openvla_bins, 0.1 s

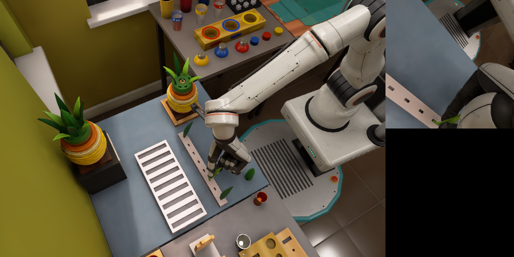R 74 148 964, -35 80 49, 76 -6 65, 0, tips 21 54 176, 23 74 178, 9 62 91, -14 59 81, -31 59 73. Base. Camera 982, 4 -48 -88

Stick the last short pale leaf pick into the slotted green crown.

127 125 127 129 123 120 1 128 128 128 128 128 128 128 128 128 128 128 128 128 128 128 128 128 128
